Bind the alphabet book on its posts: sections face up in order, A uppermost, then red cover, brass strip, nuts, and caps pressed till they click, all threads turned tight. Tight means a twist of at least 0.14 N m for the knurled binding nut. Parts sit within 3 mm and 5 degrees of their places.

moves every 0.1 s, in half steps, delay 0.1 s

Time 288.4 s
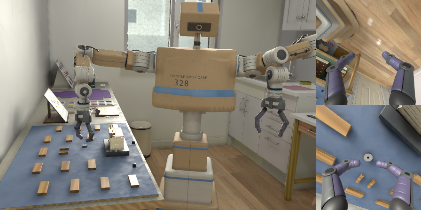C513 R419622576500600500571500430035t500474630i500525631e409528622 L618592546500600500580500440068t500543646i500458647e661506574

R501534503500504500500e500524491
R501528503498504499500e501520494
R502518501t500506500i500494500
R501508503t500501500i500498499
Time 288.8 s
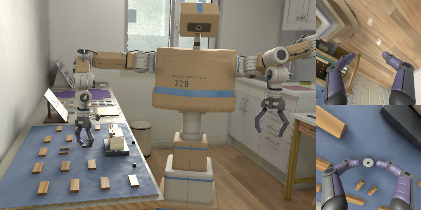C513 R419628576500600500569500428033t500475630i500525631e409532622 L618592546500600500580500440068t500543646i500458647e661506574

Rt500503499i500495498
Rt500508500i500495500
hold
Rt500502501i500496501
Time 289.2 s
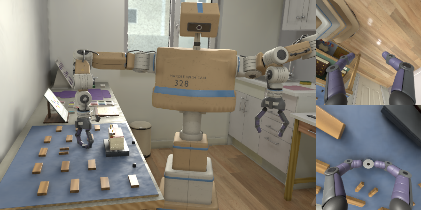C513 R419628576500600500569500428021t500482630i500520630e409532622 L618592546500600500580500440068t500543646i500458647e661506574

Rt500496500i500498499
Rt500498498i500495497
Rt500502498i500493496
hold
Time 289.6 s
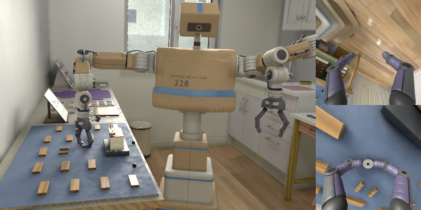C513 R419628576500600500569500428021t500480629i500517629e409532622 L618592546500600500580500440068t500543646i500458647e661506574

Rt500505498i500494498
hold
R504486502
R502472501t500505499i500493498
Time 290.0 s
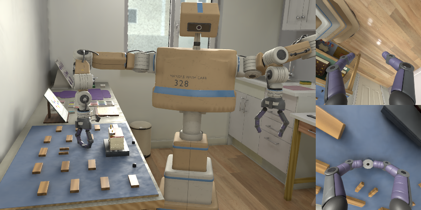C513 R419628576500600499569500428019t500481629i500517629e409532622 L618592546500600500580500440068t500543646i500458647e661506574

R502466501
R502468501500492500500
R503480504502454501500
R501490503502414501500
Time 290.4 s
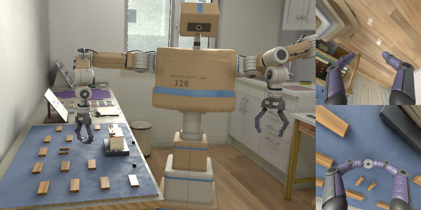C513 R419622576500600500578500437019t500482629i500517630e409530623 L618592546500600500580500440068t500543646i500458647e661506574

R502496501500390500500
R502496501500388500500
R501498503500386500500e505492491
R501496503499386502500
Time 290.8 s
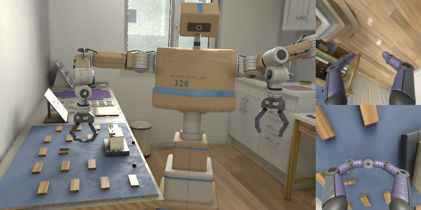C513 R419622576500600500599500512019t500482629i500517630e409530623 L618592546500600500580500440068t500543646i500458647e661506574

R502496501499386502500
R501496503500386500500
R501496503500388500500
R502496501499386502500
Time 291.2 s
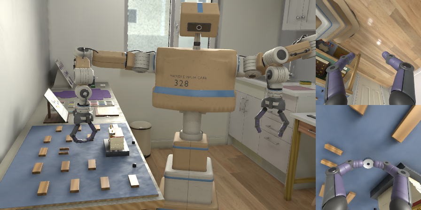C513 R419622576500600500559500581019t500482629i500517630e409529623 L618592546500600500580500440068t500543646i500458647e661506574

R502498501499388502500
R504496502500394500500
R513484502500428500500
R526470502500462500500
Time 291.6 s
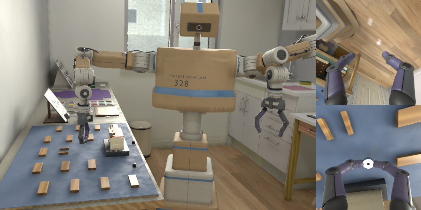C513 R420621576500600500493500600019t500482629i500517630e409529623 L618592546500600500580500440068t500543646i500458647e661506574

R547450504500474500500i500492496
R566432507500470500500e510466485
R575424507502466501500e510456480
R572424508502466501500e516456474
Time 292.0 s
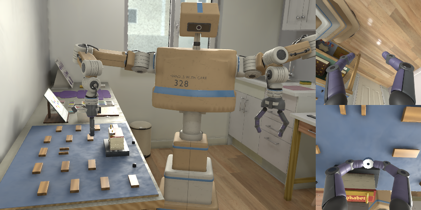C513 R432609576500600499471501596019t500482630i500517630e410523621 L618592546500600500580500440068t500543646i500458647e661506574

R557440507502474501500e515464476
R536462505503484499500e515470480
R519480503501492498500
hold
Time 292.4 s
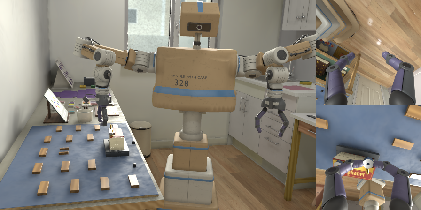C513 R441601577499600500458500591019t500482630i500517630e412517619 L618593546500600500580500440068t500543646i500458647e661506573

hold
hold
hold
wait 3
R512496506
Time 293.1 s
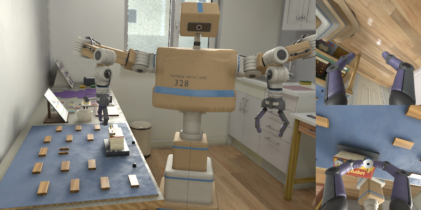C513 R441601577500600500458500591019t500482630i500517630e412517619 L618592546500600500580500440068t500543646i500458647e661506574

R523496512500498500500
R531498518
R533498519
R530500516
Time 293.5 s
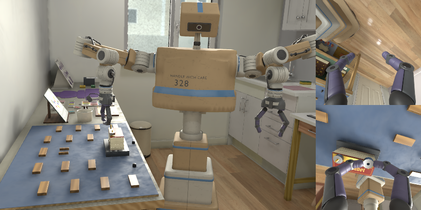C513 R445601579499600500457500590019t500482630i500517630e413516617 L618592546500600500580500440068t500543646i500458647e661506574

R523504512
R513508509
R504508505
R501506503
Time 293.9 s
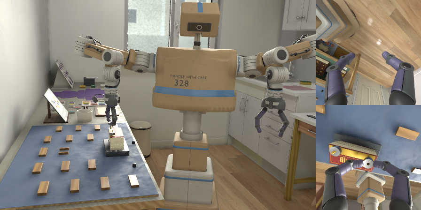C513 R449602581500600500457500590019t500482630i500517630e413517616 L618592546500600500580500440068t500543646i500458647e661506574

R501506503
hold
hold
hold
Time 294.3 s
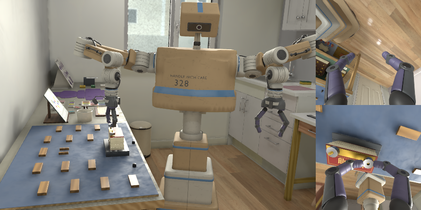C513 R449604581500600500457500590019t500482630i500517630e413517615 L618592546500600500580500440068t500543646i500458647e661506574

R502502501
R502508501
R501510503
R501508503
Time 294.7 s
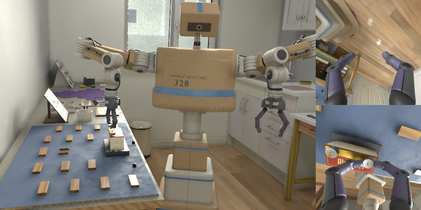C513 R449605581500600500457500590019t500482629i500517630e413518615 L618592546500600500580500440068t500543646i500458647e661506574

R501504503
hold
hold
R502500501500544500500
R502500501500586500500e503498495
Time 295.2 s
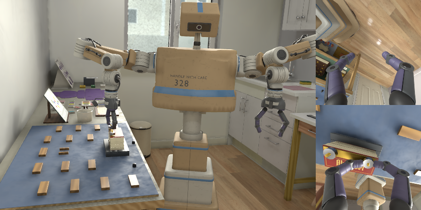C513 R449606581500600500459500591019t500482629i500517630e413518615 L618592546500600500580500440068t500543646i500458647e661506574

R501498503500606500500
R501498503500606500500
R501498503500606500500
R501498503500606500500e505496496
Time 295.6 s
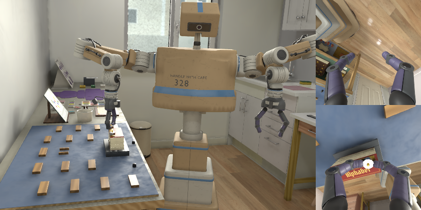C513 R449606581500600500532500595019t500482629i500517630e413519615 L618592546500600500580500440068t500543646i500458647e661506574

R501498503500608500500
R501498503500608500500
R501498503500604500500
R501498503500604500500
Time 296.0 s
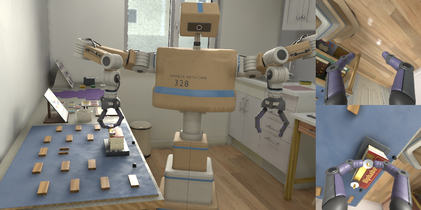C513 R449606581500600500589500545019t500482629i500517630e413519615 L618592546500600500580500440068t500543646i500458647e661506574

R501498503500604500500e502498496
R501498503500608500500
R501498503500606500500
R501498503500604500500
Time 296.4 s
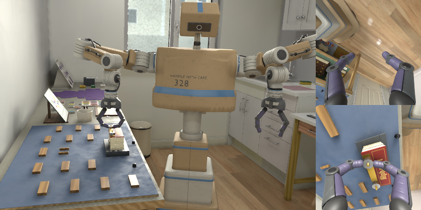C513 R449606581500600500596500471019t500482629i500517630e413519615 L618592546500600500580500440068t500543646i500458647e661506574

R501498503500608500500e502500496
R503498504500606500500
R503498504500608500500
R501498503500606500500e501498498
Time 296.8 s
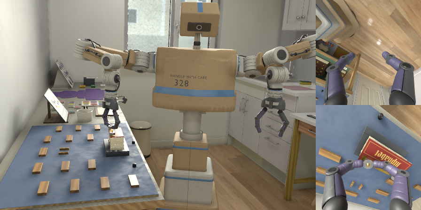C513 R449606581500600500548500413019t500482629i500517630e413520615 L618592546500600500580500440068t500543646i500458647e661506574

R501498503499606502500
R501498503499598502500
R503498504500562500500
R503498504500524500500
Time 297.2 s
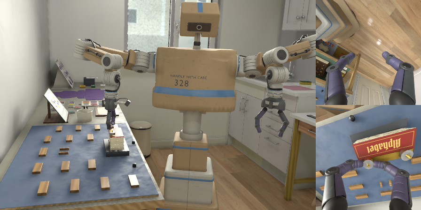C513 R449606581500600500479500402019t500482629i500517630e413520615 L618592546500600500580500440068t500543646i500458647e661506574

hold
hold
R503498504500502500500t500503499i500494498
R503498504500506500500t500501499i500498499
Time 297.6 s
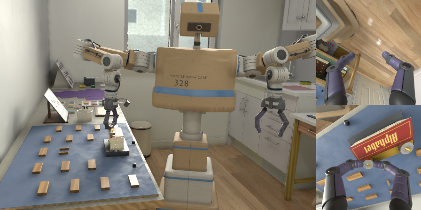C513 R449606581500600500474500404019t500482629i500517630e413520615 L618592546500600500580500440068t500543646i500458647e661506574

R503496504t500499500i500501500
R501492503500494500500t500497500i500503500
R501492503500456500500t500495501i500504500
R501492503500416500500t500496500e500492500
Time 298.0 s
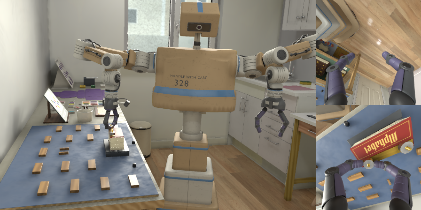C513 R449606581500600501476501403023t500480629i500520630e413519615 L618592546500600500580500440068t500543646i500458647e661506574

R501492503500396500500e504490497
R500492500500390500500e501494498
R502496501500392500500i500501500e502496496
R501498503500392500500
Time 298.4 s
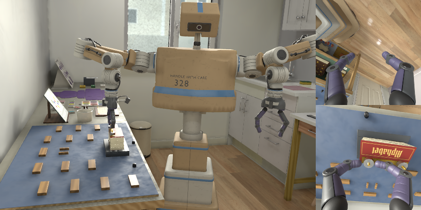C513 R449605581500600500549501413029t500477629i500522630e413518615 L618592546500600500580500440068t500543646i500458647e661506574

R501496503500392500500
R501496503500392500500t500499501
R502498501500392500500
R499498502500392500500e504492497
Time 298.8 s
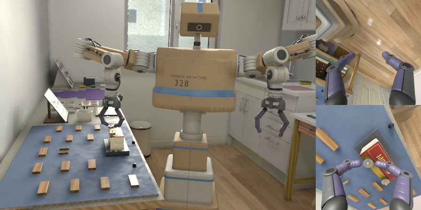C513 R449605581500600500596500472030t500476630i500523630e413519615 L618592546500600500580500440068t500543646i500458647e661506574

R499498502500392500500
R501496503500390500500
R504498502500390500500
R502498501500392500500
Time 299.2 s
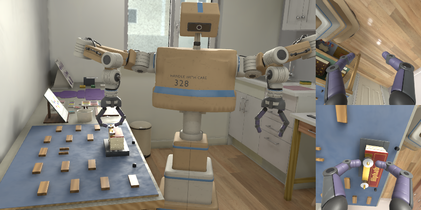C513 R449605581500600500588500548031t500476630i500523630e413518615 L618592546500600500580500440068t500543646i500458647e661506574

R499498502500390500500e501498498
R501496503500390500500
R501496503500390500500
R501498503500392500500e501496498
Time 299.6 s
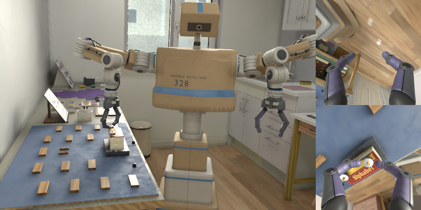C513 R449605581500600500527500596031t500476630i500523630e413518615 L618592546500600500580500440068t500543646i500458647e661506574

R501498503500392500500
R502498501500392500500
R501498503500392500500
R501498503500392500500e501496498
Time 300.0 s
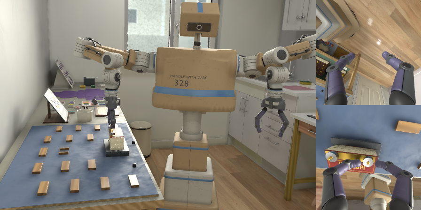C513 R449605581500600500451500587031t500476630i500523630e413518615 L618592546500600500580500440068t500543646i500458647e661506574

R501498503500392500500
R502498501500390500500
R499500502500392500500
R499500502500392500500t500506500i500496501e501496498
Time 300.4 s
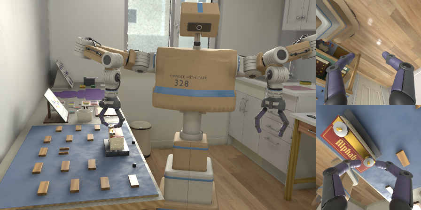C513 R449605581500600500404499527031t500476630i500523630e413518615 L618592546500600500580500440068t500543646i500458647e661506574

R501500503500392500500
R502502501500398500500i500495500
R502502501500434500500t500498500i500499500
R501502503t500499499i500497498
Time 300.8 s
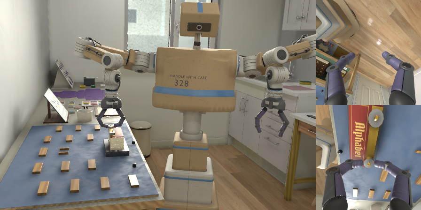C513 R449606581499600500410500456022t500481630i500519631e413518615 L618592546500600500580500440068t500543646i500458647e661506574

Rt500502498i500494497
R501498503500508500500t500504497i500492496
R501498503500544500500t500503498
R503496504500582500500t500504499i500492497e502496496
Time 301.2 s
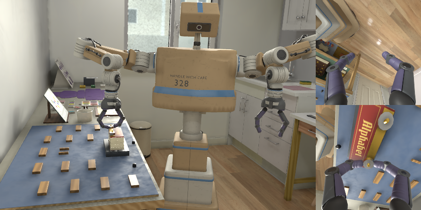C513 R449606581499600500410500456019t500481629i500518630e413518615 L618592546500600500580500440068t500543646i500458647e661506574

R503496504500604500500
R503496504500610500500
R501498503500608500500i500492497
R501498503499608502500e502496496
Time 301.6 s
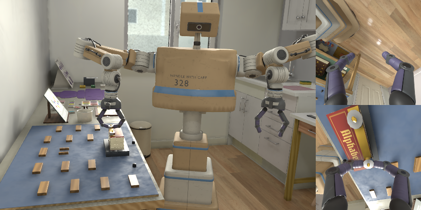C513 R449606581500600501404500527019t500482629i500517630e413519615 L618592546500600500580500440068t500543646i500458647e661506574

R503496504499608502500
R504496502499608502500i500493497
R502498501500610500500
R501498503500610500500i500494498e501498498
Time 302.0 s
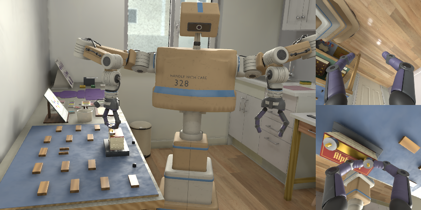C513 R449606581500600500451499587019t500482629i500517630e413519615 L618592546500600500580500440068t500543646i500458647e661506574

R501496503500608500500t500503499
R501496503499608502500i500495498
R502498501499608502500t500503499
R502498501499610502500i500496498e500498496
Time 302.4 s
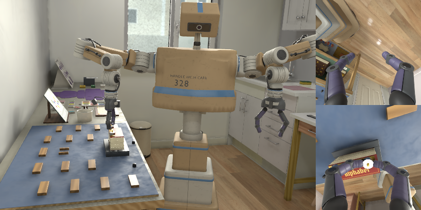C513 R449606581500600500527500596019t500481630i500517630e413519615 L618592546500600500580500440068t500543646i500458647e661506574

R501498503500608500500t500502499
R501498503500606500500
R501498503500610500500
R501496503500610500500e501498498
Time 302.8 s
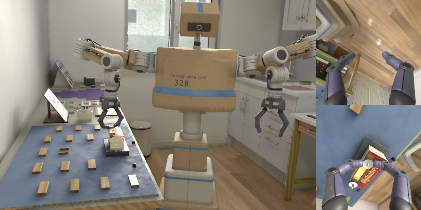C513 R449606581500600500587500550019t500481630i500517630e413519615 L618592546500600500580500440068t500543646i500458647e661506574

R501496503500610500500
R501498503499608502500t500503499
R501498503499610502500e503500495
R501496503498610499500
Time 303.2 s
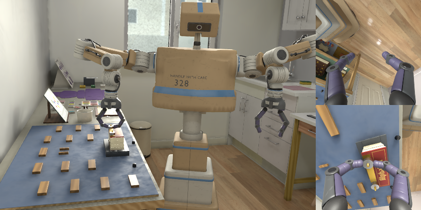C513 R449606581499600500596501474019t500481630i500517630e413519614 L618592546500600500580500440068t500543646i500458647e661506574

R501496503498610499500
R501498503500610500500e502498496
R501498503500608500500
R501496503500608500500
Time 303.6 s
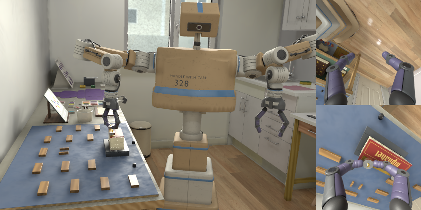C513 R449606581500600500549501413019t500482630i500517630e413519615 L618592546500600500580500440068t500543646i500458647e661506574

R501496503500608500500
R501498503500602500500e502498496
R503498504499566502500
hold
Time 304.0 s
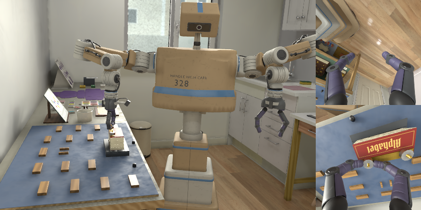C513 R449606581500600501478501403019t500482630i500518630e413519615 L618592546500600500580500440068t500543646i500458647e661506574

hold
Ri500494498
R501496503500500500500i500495498
R501496503500504500500t500501500i500498500
R501496503498506499500t500499500i500501500
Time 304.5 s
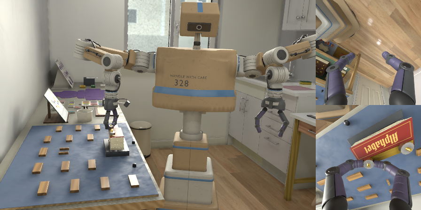C513 R449606581499600501473500404019t500482630i500518631e413519614 L618592546500600500580500440068t500543646i500458647e661506574

R501494503498504499500t500497500i500503500
R501494503500494500500t500495500i500505500
R501492503500456500500
R502492501500416500500
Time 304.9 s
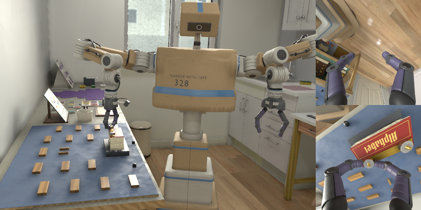C513 R449606581500600500476500403027t500478630i500522631e413519615 L618592546500600500580500440068t500543646i500458647e661506574

R502494501500398500500
R502494501500394500500t500499500e505492496
R501494503500390500500
R499496502500390500500
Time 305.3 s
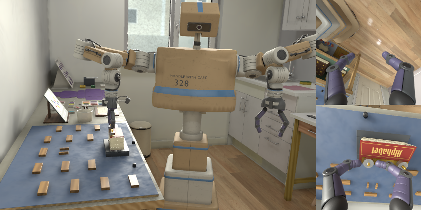C513 R449605581500600500547500412031t500476630i500523631e413519615 L618592546500600500580500440068t500543646i500458647e661506574

R499498502500392500500
R501498503500392500500e502498496
R501498503500390500500
R502496501500392500500
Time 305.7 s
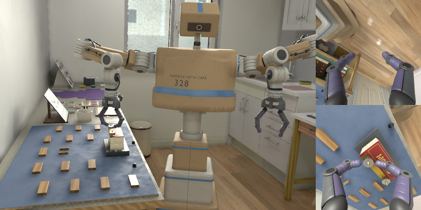C513 R449605581500600500596500472031t500476630i500524631e413519615 L618592546500600500580500440068t500543646i500458647e661506574

R502498501500392500500e502494496
R501498503500390500500
R501496503500390500500
R501496503500390500500
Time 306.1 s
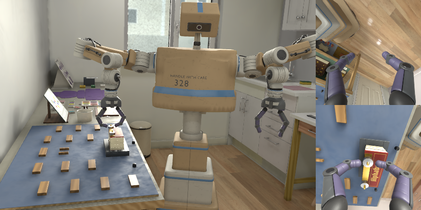C513 R449605581500600500588500548031t500476630i500524631e413518615 L618592546500600500580500440068t500543646i500458647e661506574

R501498503500392500500e502496496
R501498503500394500500
R502496501500394500500
R502498501500392500500
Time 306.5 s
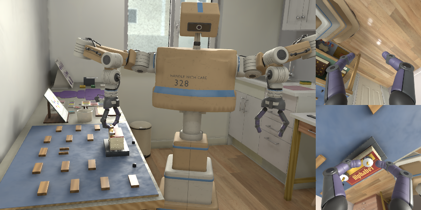C513 R449605581500600501528499596031t500476630i500524631e413518615 L618592546500600500580500440068t500543646i500458647e661506574

R501498503500392500500e502498496
R501498503498390499500
R501496503498390499500e502494501
R499496502500390500500
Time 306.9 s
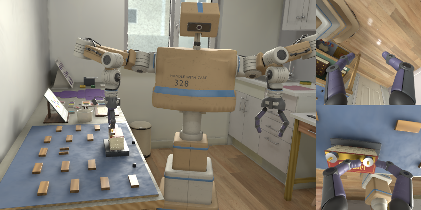C513 R449605581500600500452500587031t500476630i500524631e413518615 L618592546500600500580500440068t500543646i500458647e661506574

R499498502500392500500
R502500501500392500500
R502500501500392500500e503496495
R501500503500392500500t500505500i500494499
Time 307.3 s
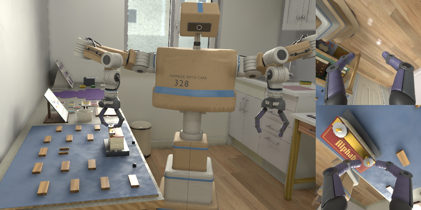C513 R449605581500600500404500528031t500476630i500524631e413518615 L618592546500600500580500440068t500543646i500458647e661506574

R501500503500392500500
R501502503500400500500
R501502503500436500500t500503500i500500499
R501502503500474500500t500498500i500498499
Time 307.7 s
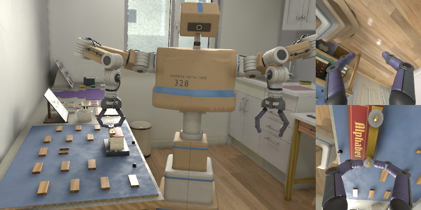C513 R449606581500600500410500456022t500481630i500519631e413518615 L618592546500600500580500440068t500543646i500458647e661506574

Rt500500499i500495498
R502498501500508500500t500502498i500492497
R502498501500544500500i500492497e502494496
R503498504500584500500t500504499i500492497
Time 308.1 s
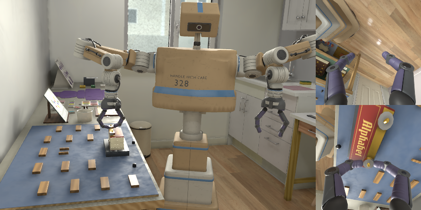C513 R449606581500600500410500456020t500481629i500518630e413518615 L618592546500600500580500440068t500543646i500458647e661506574

R503496504500606500500i500492497
R503496504500610500500
R502498501499610502500e503494495
R502498501499608502500
